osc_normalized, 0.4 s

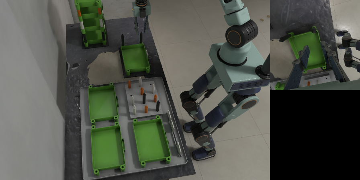R 437 -351 181, -1 -1 -100, -100 -1 1, 38. Base. Camera 653 800 1128, -9 -60 -80, -99 16 -1

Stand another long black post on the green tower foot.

[0.074, 0.550, 0.033, 0.000, 0.000, 0.000, 0.45, 0.000, 0.000, 0.000]
